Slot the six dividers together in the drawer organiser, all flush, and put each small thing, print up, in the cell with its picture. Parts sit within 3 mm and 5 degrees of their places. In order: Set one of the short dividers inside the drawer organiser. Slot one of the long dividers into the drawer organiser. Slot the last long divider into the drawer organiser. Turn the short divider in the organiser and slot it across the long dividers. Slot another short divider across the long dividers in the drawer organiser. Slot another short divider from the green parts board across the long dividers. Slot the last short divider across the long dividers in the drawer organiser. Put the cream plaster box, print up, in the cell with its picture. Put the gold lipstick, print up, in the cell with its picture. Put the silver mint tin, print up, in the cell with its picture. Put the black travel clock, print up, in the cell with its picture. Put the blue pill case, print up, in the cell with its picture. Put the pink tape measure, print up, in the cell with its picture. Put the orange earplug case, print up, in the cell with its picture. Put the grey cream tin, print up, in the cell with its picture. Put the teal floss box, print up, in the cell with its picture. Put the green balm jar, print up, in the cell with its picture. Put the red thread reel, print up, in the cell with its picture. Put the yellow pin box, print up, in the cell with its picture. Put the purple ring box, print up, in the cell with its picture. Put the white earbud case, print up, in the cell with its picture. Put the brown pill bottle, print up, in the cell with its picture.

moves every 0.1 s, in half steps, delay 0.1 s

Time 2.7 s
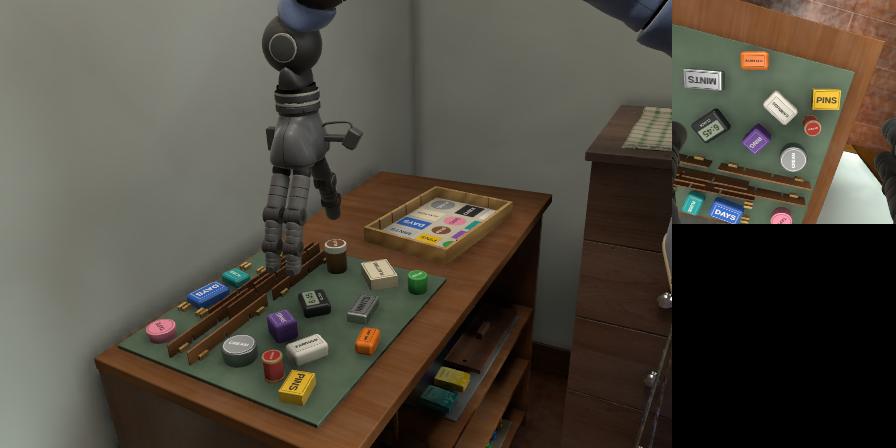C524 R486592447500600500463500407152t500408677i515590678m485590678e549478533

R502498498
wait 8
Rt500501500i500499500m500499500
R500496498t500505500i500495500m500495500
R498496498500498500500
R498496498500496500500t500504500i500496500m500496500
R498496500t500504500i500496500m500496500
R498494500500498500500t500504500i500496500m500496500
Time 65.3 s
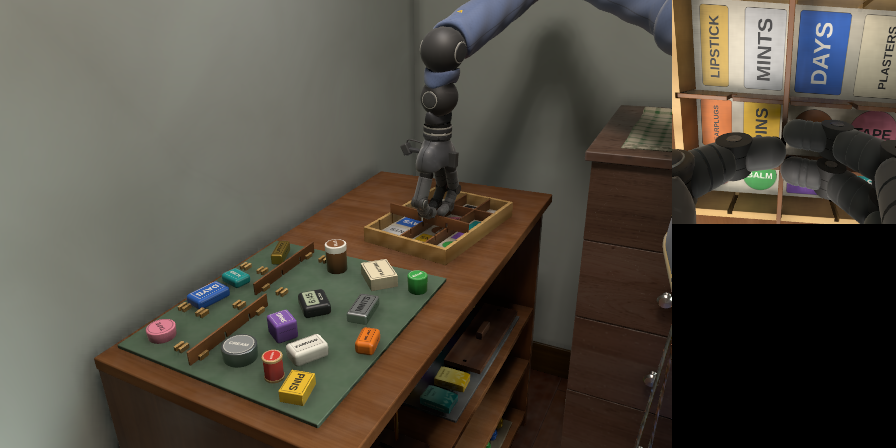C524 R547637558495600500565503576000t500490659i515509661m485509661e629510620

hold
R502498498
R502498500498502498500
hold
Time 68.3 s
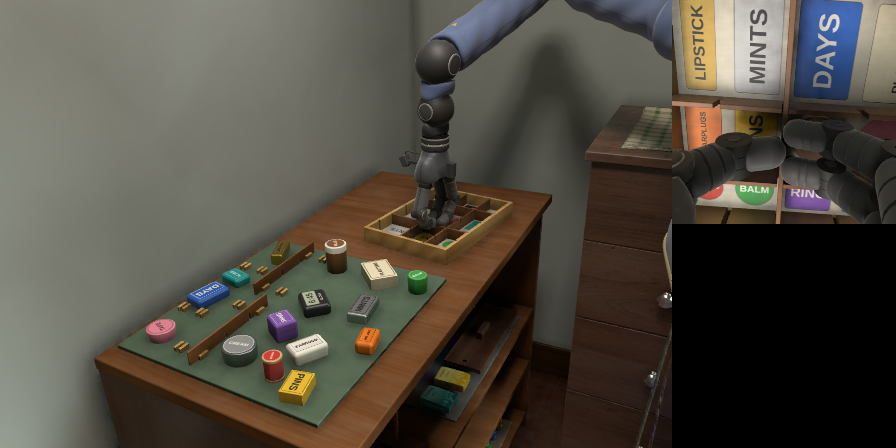C524 R548643559497600498565503576000t500490659i515509661m485509661e628517622

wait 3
R500498498t500506496i500495497m500496497
Rt500501500i500499500m500499500
Rt500499500i500501500m500501500
Rt500497500i500503500m500503500
Rt500495500i500505500m500504500
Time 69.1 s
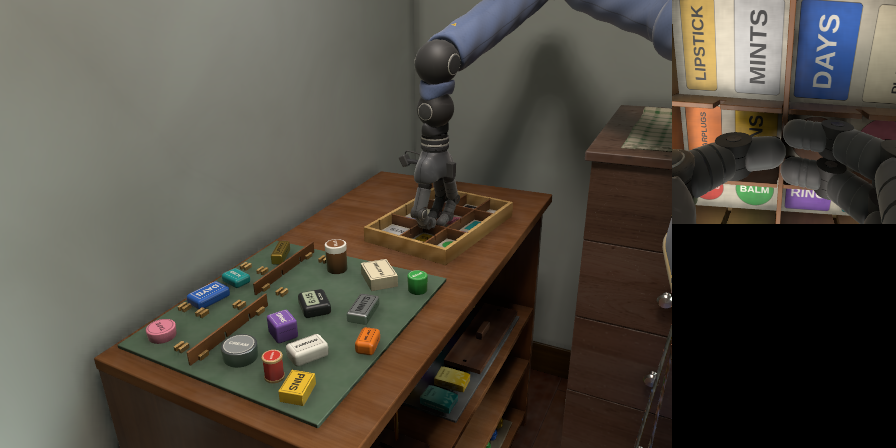C524 R547643559498600498565503576000t500489659i515509661m485509661e628517622

Rt500497500m500504500
Ri500502500
Rt500500499i500500499m500501499
R501494496
R499486494500502500500
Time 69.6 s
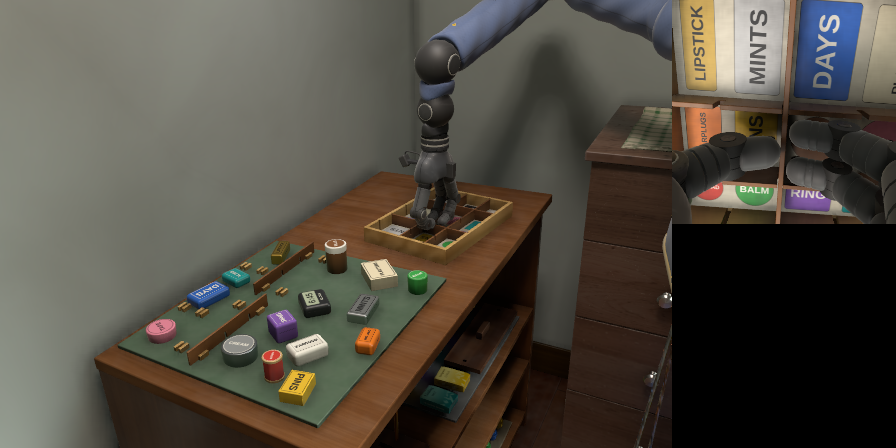C524 R547643559498600498565503576005t500486659i515513661m485513661e628517622

R490470489500506500500
R477450477500510500500
R456442460500518500500e456464478
R433452439500526500500e422464465
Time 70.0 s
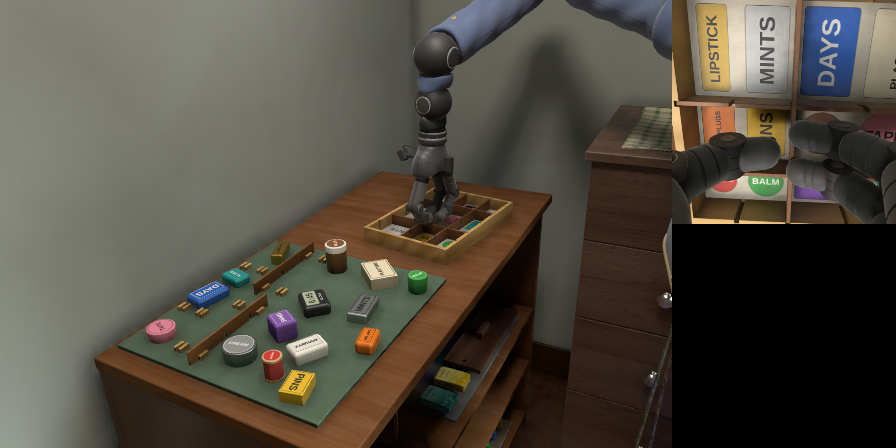C524 R545638557497600498568503573004t500486659i515512660m485513660e626515621

R414472423500534500500e394476452
R401488413500540500500e379488443
R394496406500544500500e371496433
R393498404500546500500e374502427
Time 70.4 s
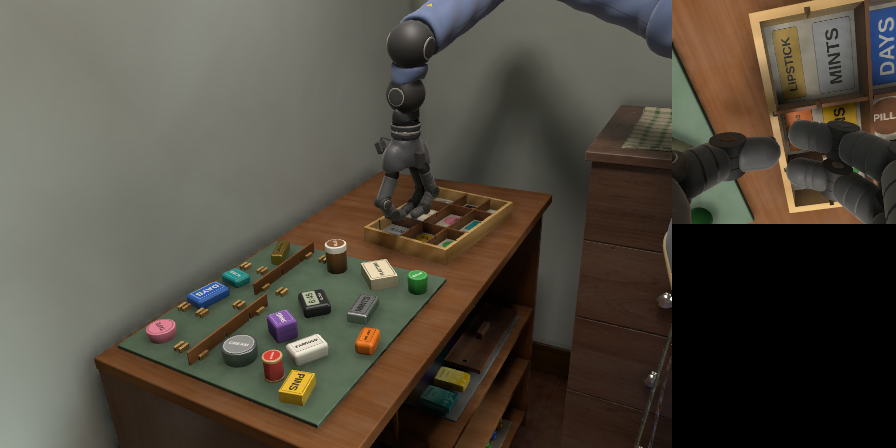C524 R528631542498600499583503555004t500486659i515512660m485513660e604508611

R393496404500546500500e380508422
R393496402500544502500e387512419
R393498404500544502500e395516416
R393498404500544502500e398518409
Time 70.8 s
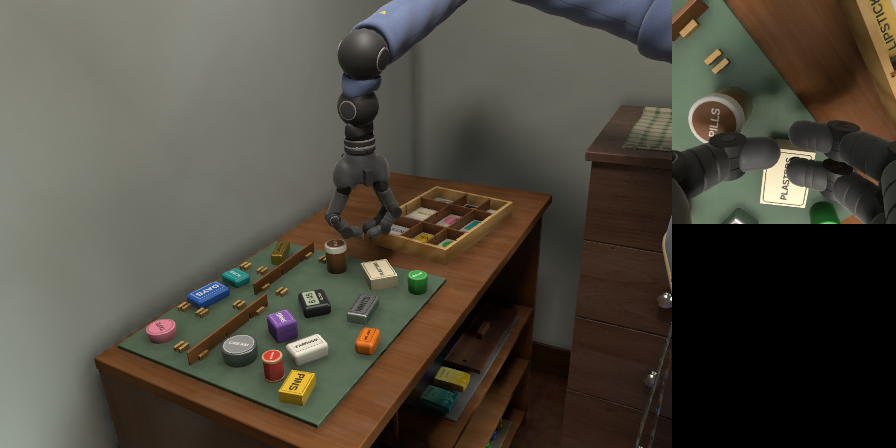C524 R504631522499600500597501524004t500486659i515512660m485513660e578508593

R393496404500546500500
R393496404500544500500
R396498406500544502500
R393498404500544502500e420526390
